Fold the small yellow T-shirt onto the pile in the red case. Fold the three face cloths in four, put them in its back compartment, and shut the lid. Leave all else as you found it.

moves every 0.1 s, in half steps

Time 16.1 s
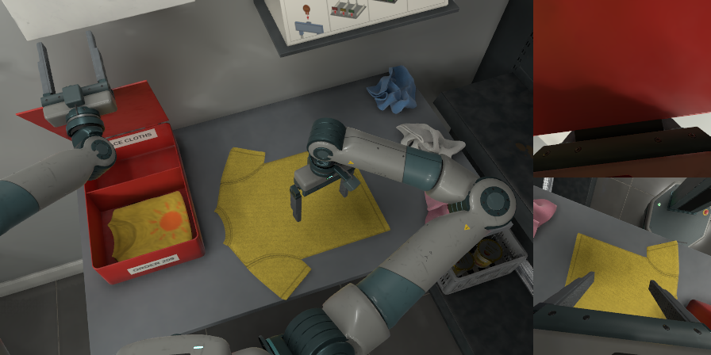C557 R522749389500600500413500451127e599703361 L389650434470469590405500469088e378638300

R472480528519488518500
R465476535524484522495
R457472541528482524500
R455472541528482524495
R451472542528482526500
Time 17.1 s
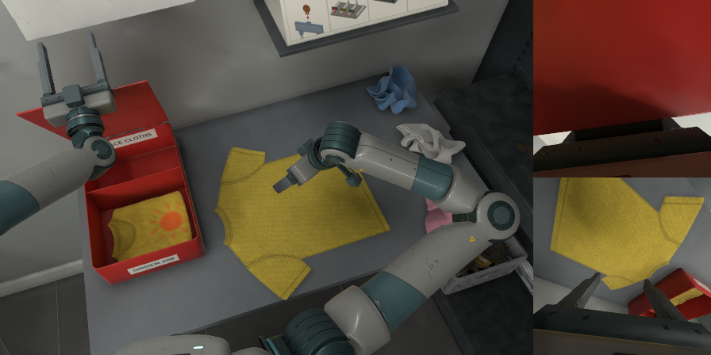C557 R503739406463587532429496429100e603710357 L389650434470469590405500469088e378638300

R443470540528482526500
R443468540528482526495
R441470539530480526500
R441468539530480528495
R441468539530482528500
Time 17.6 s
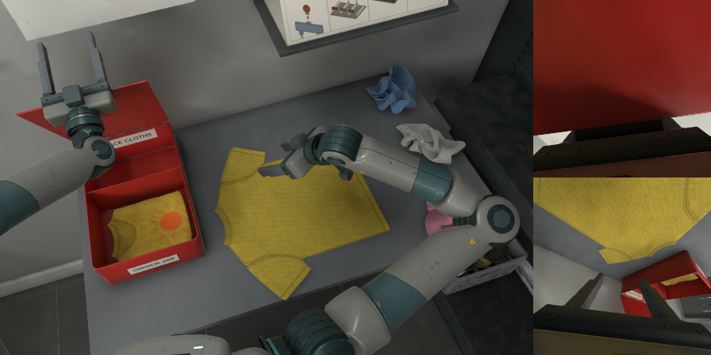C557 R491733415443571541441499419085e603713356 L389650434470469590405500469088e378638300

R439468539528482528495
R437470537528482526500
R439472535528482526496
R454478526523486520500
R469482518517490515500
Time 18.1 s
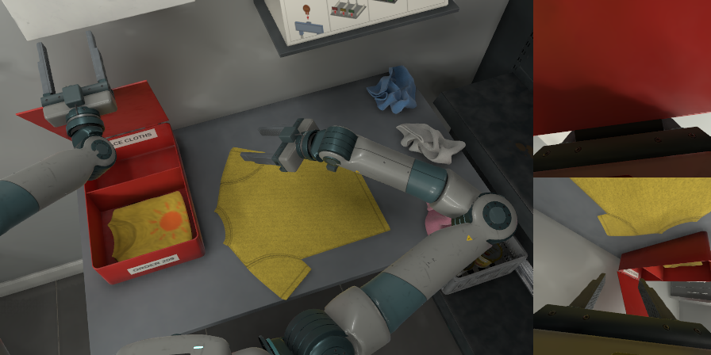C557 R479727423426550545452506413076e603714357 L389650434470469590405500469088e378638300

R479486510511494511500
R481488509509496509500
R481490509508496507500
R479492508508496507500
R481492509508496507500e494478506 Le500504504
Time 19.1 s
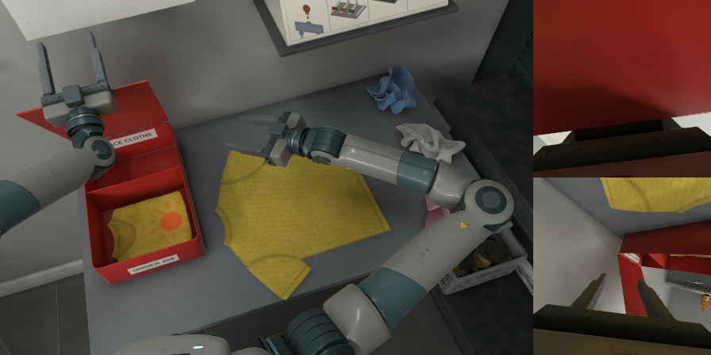C557 R468723429416532544458513410073e600706360 L389650434470469590405500469088e379638300

L500496496
hold
hold
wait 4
R498496494
hold
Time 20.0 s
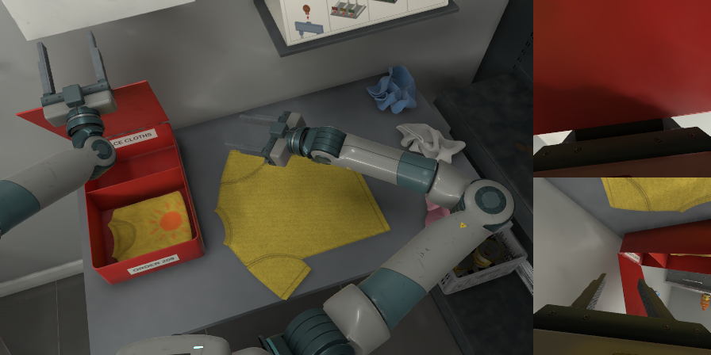C557 R468723429416532544458513410073e600706360 L389649434470469590405500469088e379638299

hold
R498496496
hold
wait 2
R488494503504498504483
R475490508510496507500
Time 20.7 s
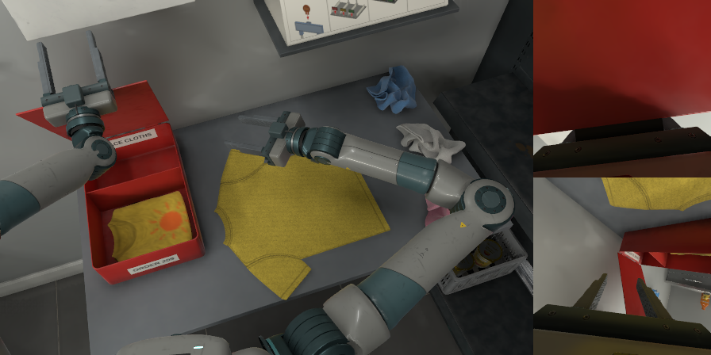C557 R467722429415530544458513410056e600706360 L389649434470469590405500469088e379638299

R461486517513492511500
R452482520517488515500
R446480526521486518500
R444480526521486520500e452474544
R444480524521486520500e454498549
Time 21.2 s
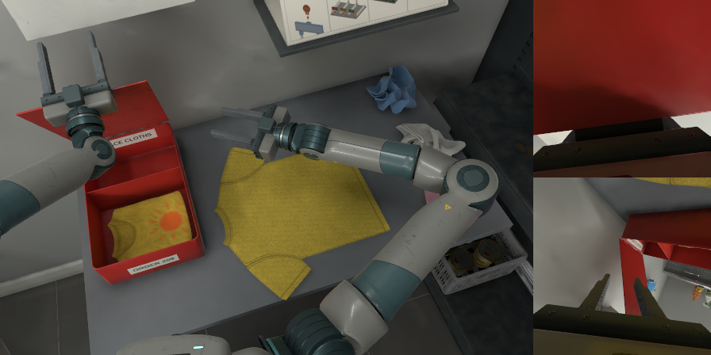C557 R457719435409515539464521409056e593698367 L389650434470469590405500469088e379638299

R444480522521486520500e458520549
R446480522521486518500e454526551
R446478524521486520500
R446478524521486520500
R446478524521488520500e442526552
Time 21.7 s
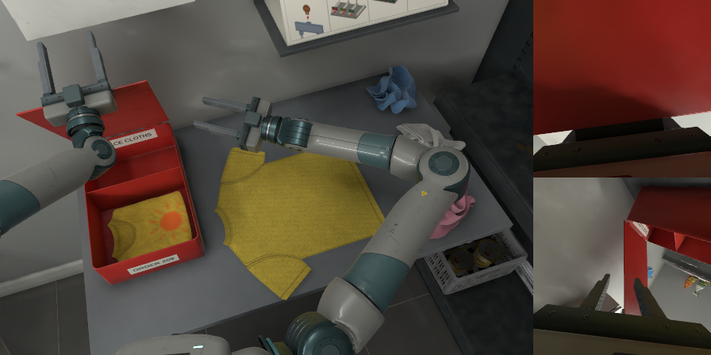C557 R446715440405499531470529409056e583701377 L389650434470469590405500469088e379638299

R446478524523488518500e442530550
R446480524521488518500e438532549
R446480524521486520500e430530551
R448480522521486520500e434532545
R456482519517490515500e443532538
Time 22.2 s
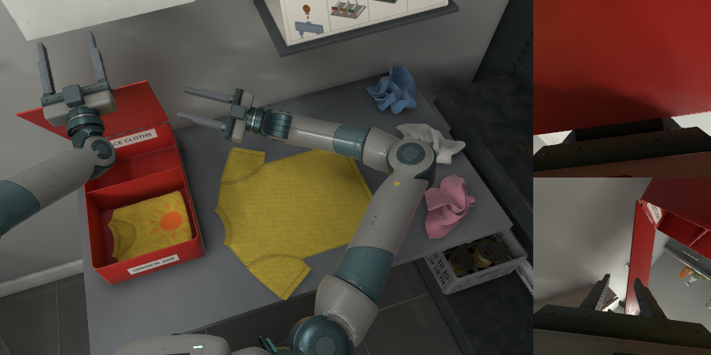C557 R433711446404480518475540412056e570707387 L389650434470469590405500469088e379638299

R467486513513492513500e454526528
Re471518518
hold
hold
hold
hold
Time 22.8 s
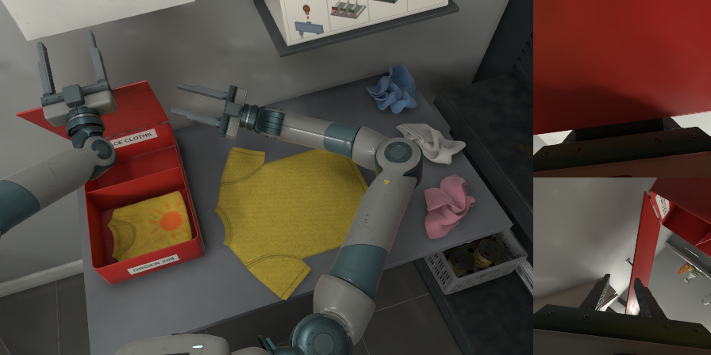C557 R430710448404475514476543413056e564710391 L389649434471469590405500469088e379638299

R490498495
R481498492502500500497e487512507
R469496490e481520511
R463496489e479532512
R461498487e475534514
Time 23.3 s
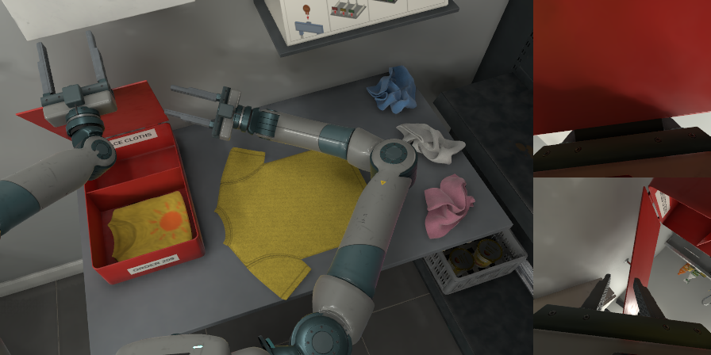C557 R425710447404475514476543413053e562713392 L389649434470469590405500469088e379638299

R459498487500500500488e475536514
R457498485e473534516
R457496485500500500483e471536514 Le500506506
R461496487e475530510
R467494491496500500500e475520510
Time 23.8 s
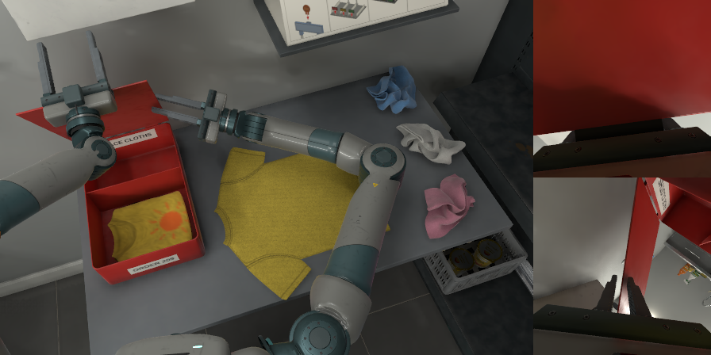C557 R417710444404475514476543413024e557720395 L389650434470469590405500469088e379638299

R478492500494500498500e479506508
R487490509492502497500
R493490508494502498500
R496492504
hold
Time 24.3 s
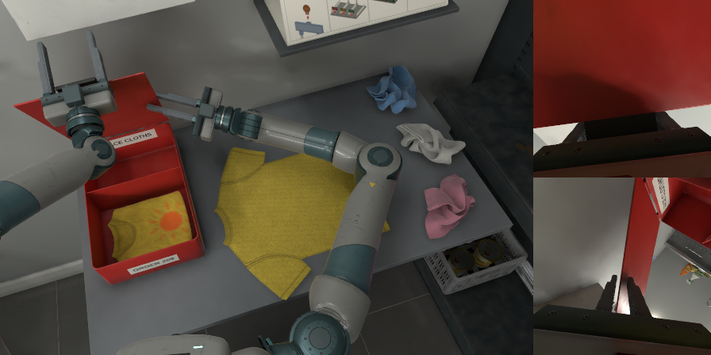C557 R414709446404477516476540411024e555721396 L389649434471469590405500469088e379638299

hold
R498494500498500500500 L503496484500500500504
R496494504496500500500 L508492473500500500510
R493490510492500497500 L514488455
R493490513490500497500 L516486443500500500505
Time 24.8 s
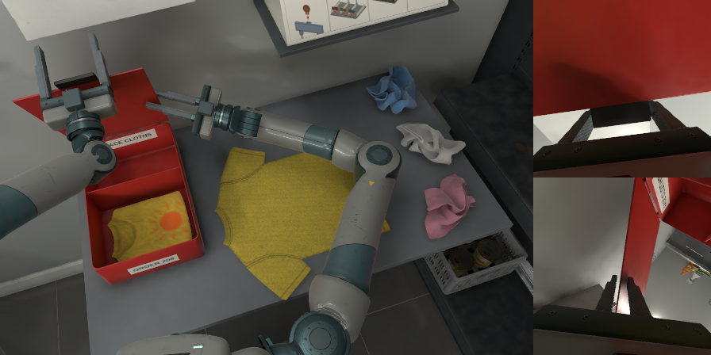C557 R414708447404479516476537410024e554719396 L391649429471469590405500469103e379636297

R493488515488500495500 L517488437498500498500e487478467
R493490517488500495500 L515494437492500497500e473482466
R493490517488500495500 L513502439482500495500e473478456
R493492517488500497500 L513508441475500492500e472480448
R493492517488500497500 L513514441469500490500e472482444
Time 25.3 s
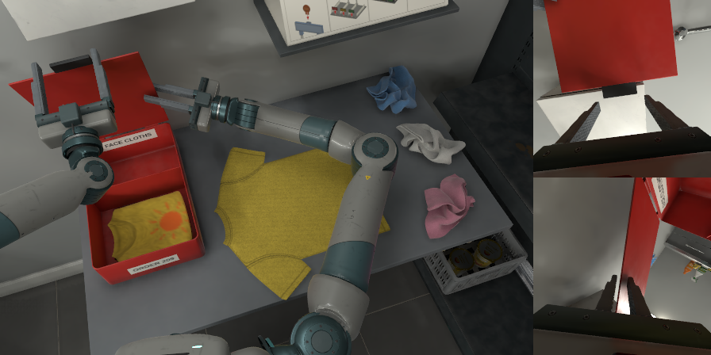C557 R413707451403482517478531407024e552713396 L394649418470478593405500469103e375631287

R493492517488500495500 L513516441465500487500e466488447
R493492517488500495500 L511522441465502489500e464490451
R493492517488502495500 L511524443465502489500e474488452
R493492513490502497500 L508522450471502492500e481492462
R495494510492502497500 L505516462479500492500e486498475
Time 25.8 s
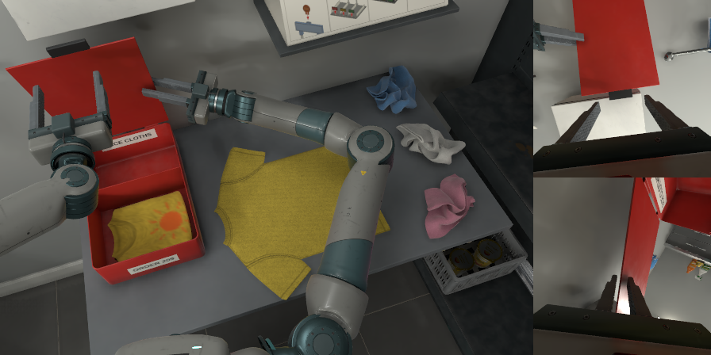C557 R411705455403487519478522405024e549707397 L396653405470505595405500470103e369628275

L504510478486500495500e489502489
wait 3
L498498496
hold
hold
L498498496
L498498494
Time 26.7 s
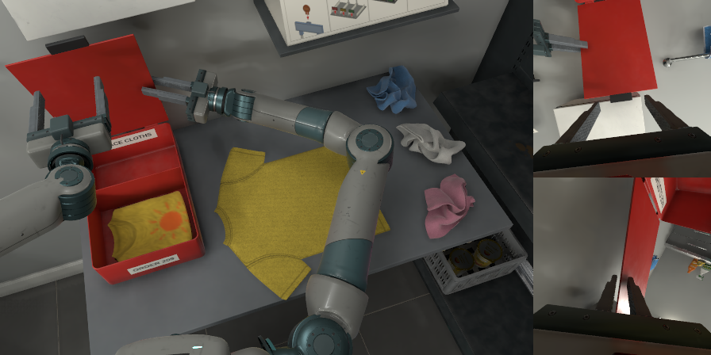C557 R411705456403488520478521405024e548706397 L396655404470510595405500470103e367628273

hold
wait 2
R498496498
R498496500498500500500
R498496502
R498496504496500500500
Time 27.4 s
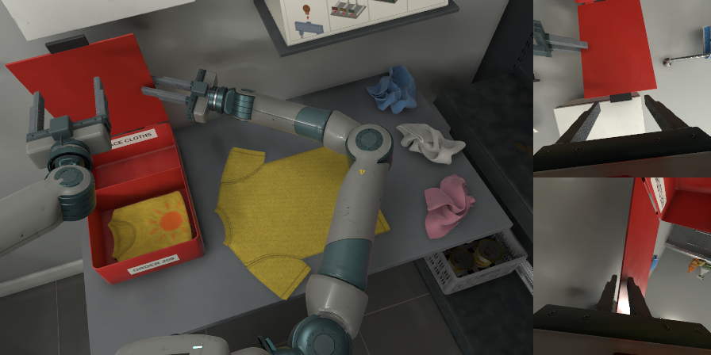C557 R411705456403488520478521405024e548705397 L396655403470510595405500470103e367628273

R496496506496500498500
R496496506496500498500
R496496506496500498500
R498496504496500498500
R498496504496500498500
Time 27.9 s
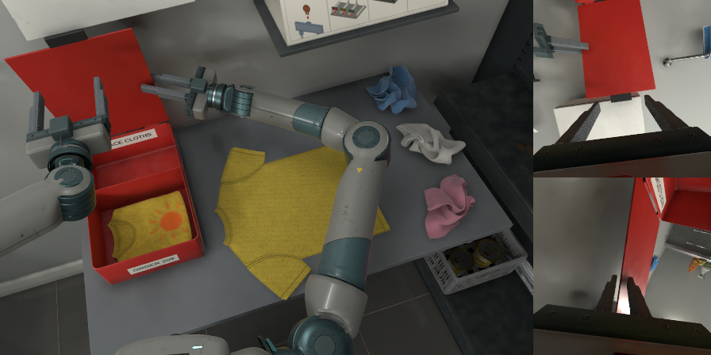C557 R410705458403490520479518404024e546702397 L396655403470510595405500470103e367628273

R498496504496500500500
R496496504494500500500
R496496506
R498498496500500500500
hold
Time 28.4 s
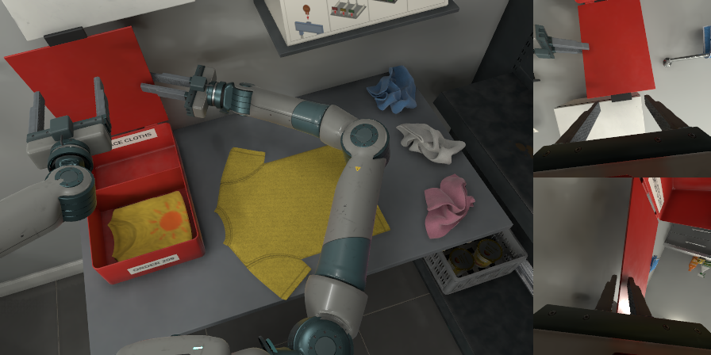C557 R410705459402491519479515403025e545701397 L397655403470510595405500470103e367628273

hold
hold
hold
hold
R500496498498500500500 L501514490492500497500
L503534486484500495500
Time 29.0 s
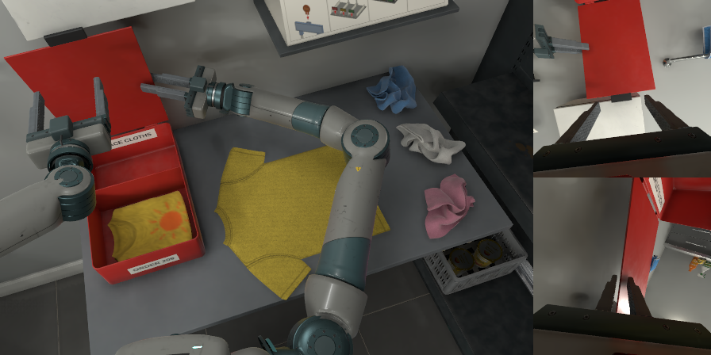C557 R410705458402491520479516403024e546701397 L396655403470511595405500470103e367628273

L506560478475500492500
L508576473467500489500
L511588467463500487500e502498500
L511590465461500487500
L511592465459500487500
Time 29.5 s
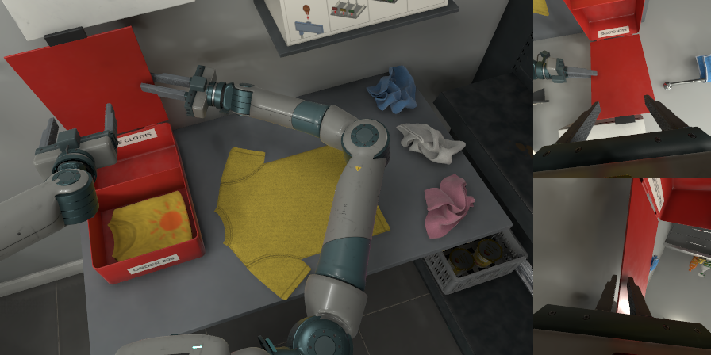C557 R410705458402491520479515403024e546701397 L398669399471531591405500470103e367627272

L511592465459500487500
L513592463459500487500
L513592461459500487500e492516525
L513592461459500487500e492518529
L513592461459500487500e489522533
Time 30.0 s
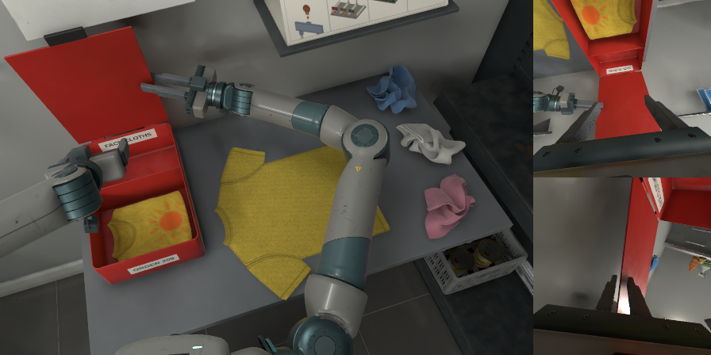C557 R410705458402491520479515403024e546701397 L401691391476562575405500470103e366629275

L513592459459500487500e485526539
L513592459459500487500e483530543
L515592457459500487500
L515590457459500487500
L516590455459500487500
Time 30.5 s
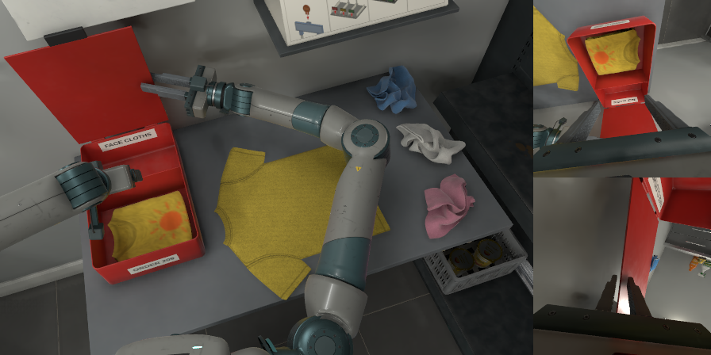C557 R410705458402491520479515403024e546701397 L404711383483583553405500470103e362635283

L516588453461500487500
L516588451461500487500e486542551
L518586451461500487500e488544551
L516586451459500487500e488550555
L516590453459500487500e485558559
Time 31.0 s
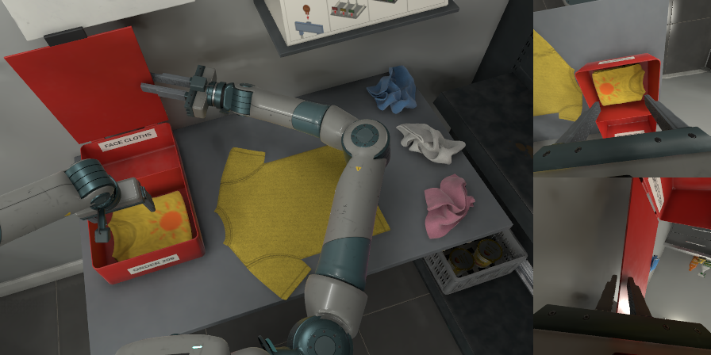C557 R410705458402491520479515403024e546701397 L408729374491595529405500470103e359644293

L513592459461500487500e487564563
L513596463463500489500e489566563
L510602471473500492500e489566557
L506604476480500494500e490562551
L503592482488500495500e491552539
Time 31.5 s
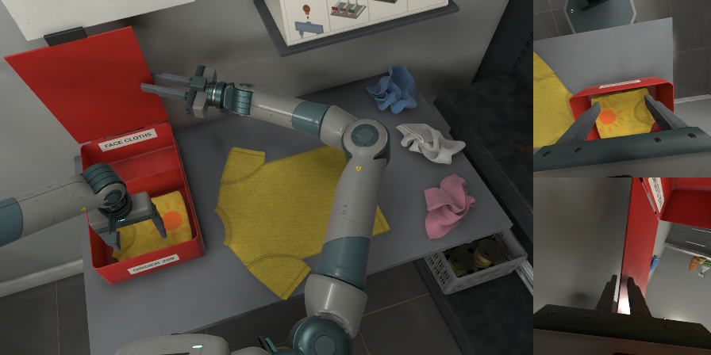C557 R410705459402491520479515403024e546701397 L411752366499600502405499470103e357657305

L501570488
L501542492
L500518496500500500500
hold
hold
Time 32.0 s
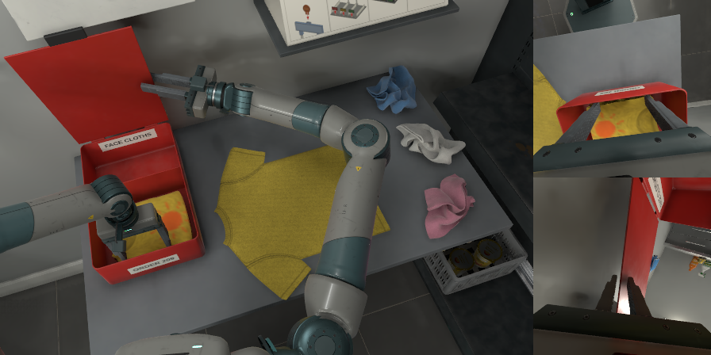C557 R410705459402491520479515403024e546701397 L411762365500600499405500470103e356661309

hold
hold
hold
hold
L500498500
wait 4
L500500494
R498498496502502500500 L503500492
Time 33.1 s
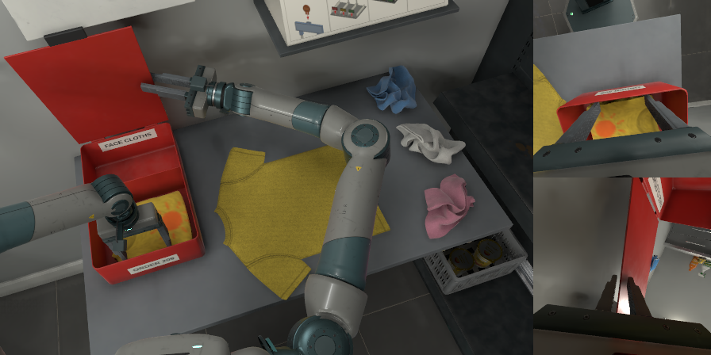C557 R410705459402491520479515403024e546701397 L411762365500600499405500470103e356661309

L505502490
R500498494 L505502488502498500500
R501498492502500498500 L505500486
L505498484
R501496490500500498500 L507498485
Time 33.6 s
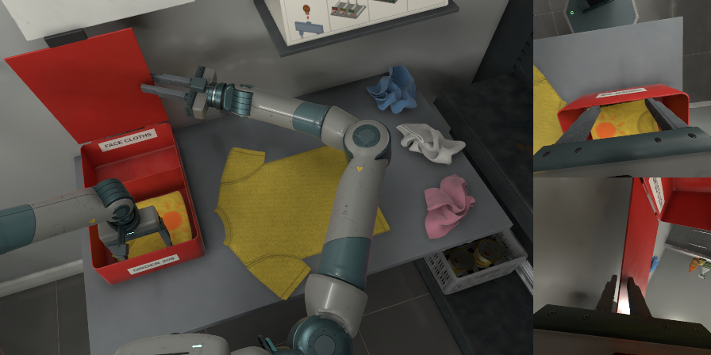C557 R410705458402491520479517404024e547701397 L412762363500600500405500469103e356661308

R501496490 L508498481
R503496488498500500500 L508498479
R503496488 L508498479
R503496486498500500500 L506498480
R503498484 L506498480
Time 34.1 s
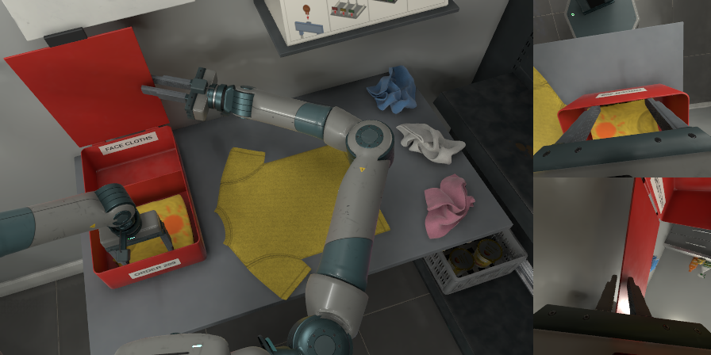C557 R411705456402492520479515403024e548701396 L413762360500600500405500468103e356660308

R503496484498500500500 L506498480
R503496484 L506498478
R503496484498500500500 L506498480
R501496484 L503498482
R501496486 L503498484
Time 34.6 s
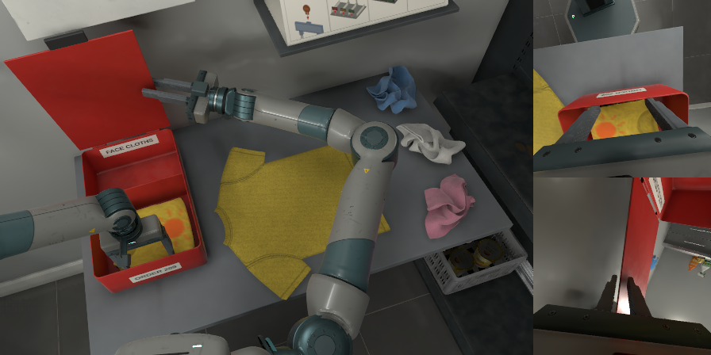C557 R412705454402492520479514403024e550702396 L414762357500600500405500469103e356659307

hold
L501500490
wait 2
R501498492 L503502486e502498500
R501496488498500498500 L506502480
R503496484496500498500 L508502471
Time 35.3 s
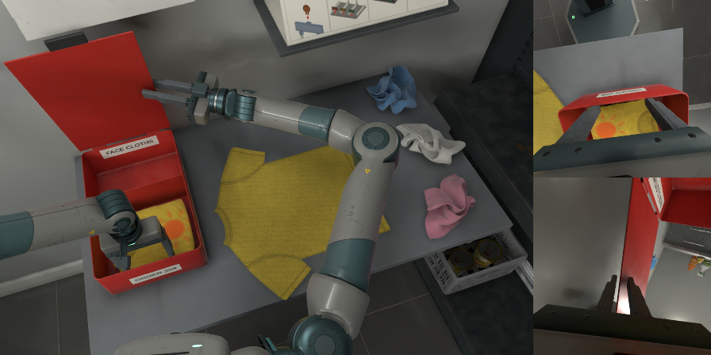C557 R412705452402492520479514403024e551702395 L414762356500600500405500469103e356658306

R506494480 L509502467
R506496478496500500500 L509502463
R506498478496500500500 L511504463
R506498478494500498500 L511504463
R504498476 L511504461
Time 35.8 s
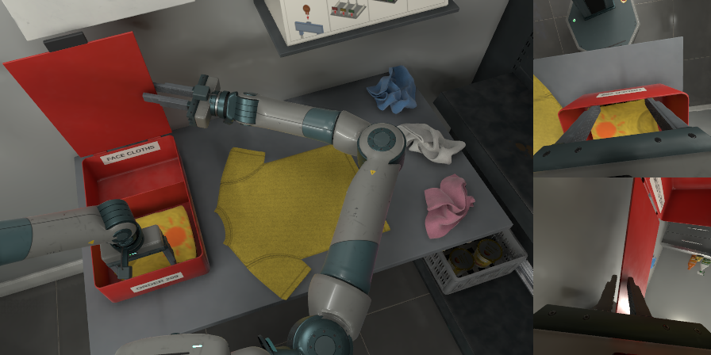C557 R413705449402494521479511403024e554701394 L416762351500600500405500469103e356656304

R504496476494500498500 L511504461498502500500e502494496
R506496476 L511504459e502492494
R506496476494500498500 L511502461e504490494
R506496476494500498500 L511502461
R504496476494500498500 L511502461
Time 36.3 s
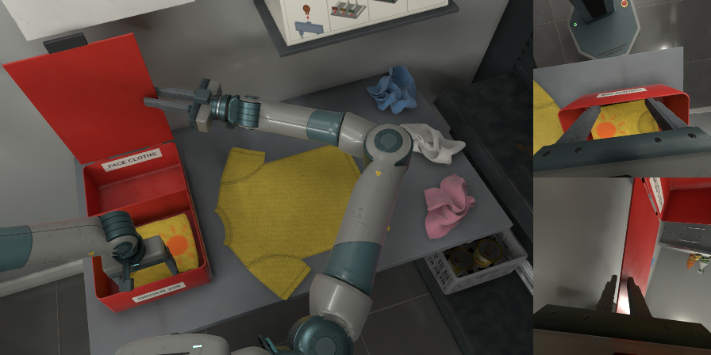C557 R415704445402497521479507403024e557700393 L419762344500600500405500469103e357653302

R504496476494500498500 L509502461
R506496476494500498500 L509502461
R506496478494500498500 L509502461
R506496476494500500500 L511502461
R506498476494500500500 L511502461
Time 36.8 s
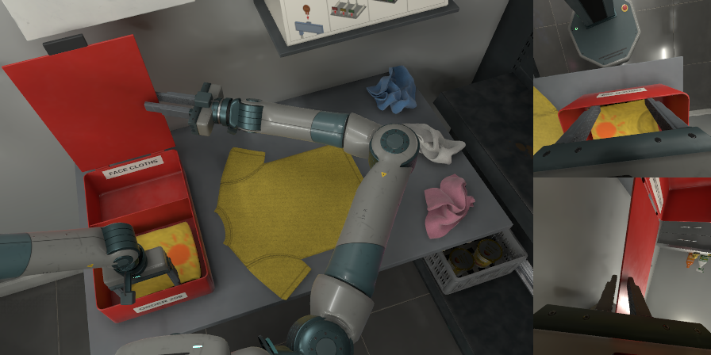C557 R416704441402499521479503402024e560699391 L420762338500600500405500469103e357651300

R506498476494500498500 L511502463e508490497
R504498476494500498500 L511502463
R504498480 L509502467
R503498484496500500500 L506502472
L503502482
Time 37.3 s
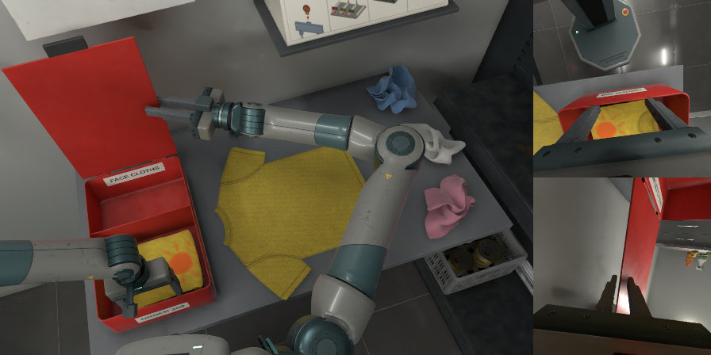C557 R417704437402501522478499402024e562699390 L422762332500600500405500469103e358649299

hold
hold
hold
R498496500500500498500 L498494498
R496496504496500498500 L495486508
R495496508494500498500 L492472521
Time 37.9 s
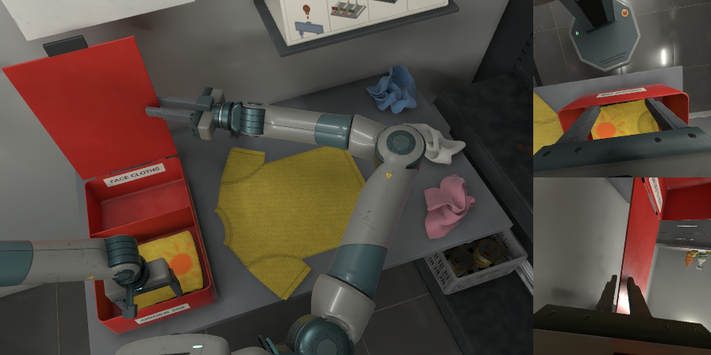C557 R417704437402502521479498402024e562697390 L422761332500600500405500469103e358649299

R493500510492500497500 L487462533
R495502510494500498500 L487456537e489500491
R495500508 L487454537e493498491
R498498506496500498500 L487450535e495496492
R498496504 L489450533e495496492
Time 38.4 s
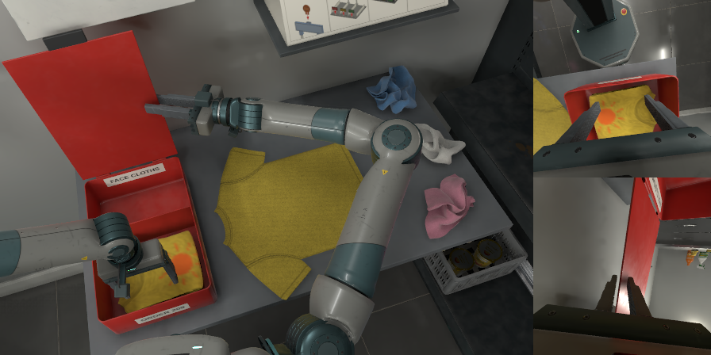C557 R416705439402504521479494402024e559692390 L420753339500600499405500469103e356649296

R498498502 L488448531e494496494
R496498502498500500500 L488448529e496496494
R498500502496500500500 L490444529e498496494
L492446525e500494494
L492452519e502494494
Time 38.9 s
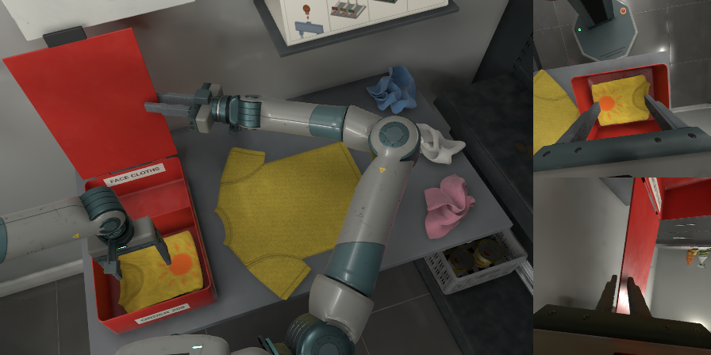C557 R416705440402505521479492403024e558690390 L418741346500600499405500469103e356647294

L495464514
L496478506
L498490502
hold
hold
hold
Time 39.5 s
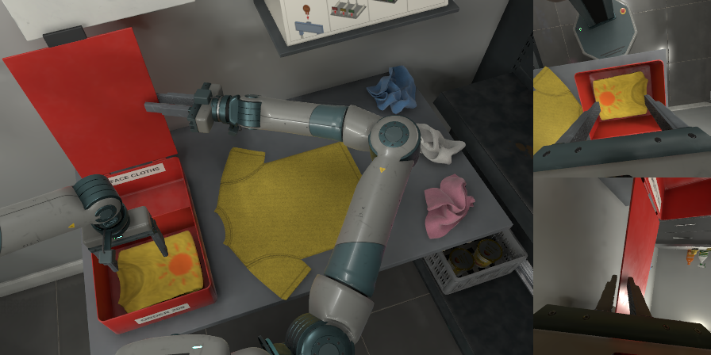C557 R416705440402505521479492403024e558690390 L417737348500600499405500469103e356646294

hold
R508498503498500498520
R517498509498500498529
R531498516
R541498519
R549498520
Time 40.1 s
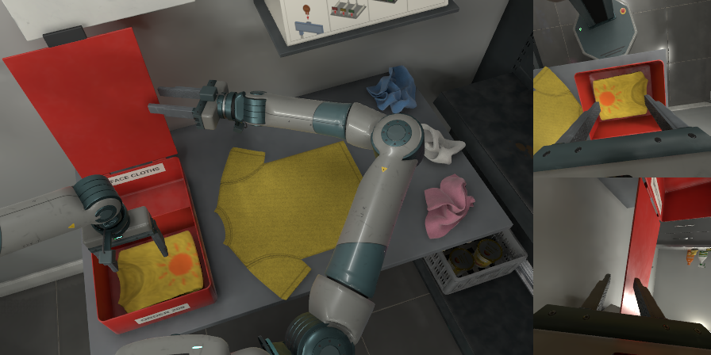C557 R420705443402506521479491403053e560686388 L417737348500600499405500469103e356646294

R553498518
R553498514
R551496512500500500503
R546496508
R534498505
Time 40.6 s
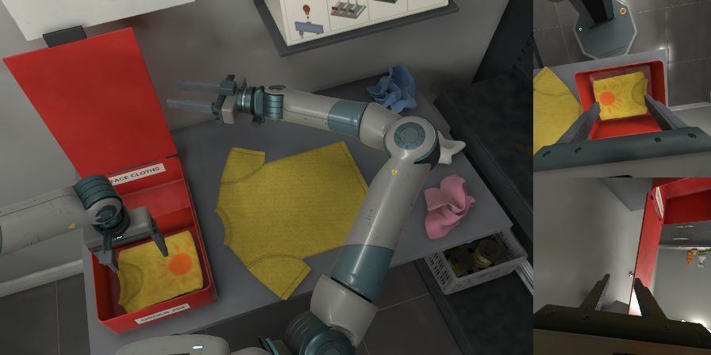C557 R432705447402506521479491403056e566684384 L417737348500600499405500469103e356646294

R520498500
hold
hold
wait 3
E493500
E471500
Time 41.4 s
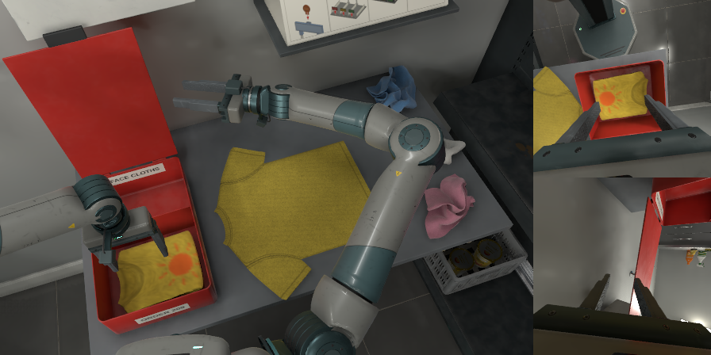C557 R434705447402506521479491403056e567684383 L417737348500600499405500469103e356646294

E438500
E403500
E376500
E362500
E363500
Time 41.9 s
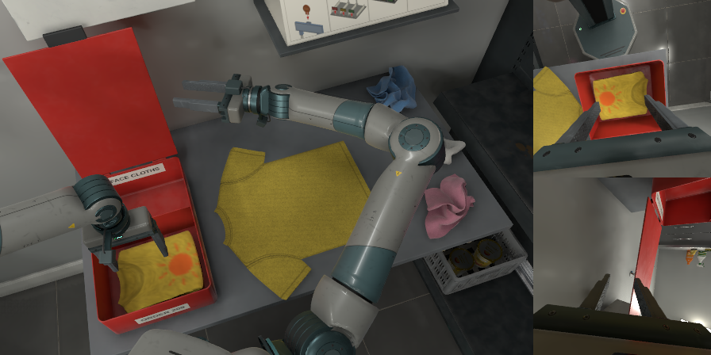C557 R434705447402506521479491403056e567684383 L417737348500600499405500469103e356646294

E378500
E407500
E444500
hold
hold
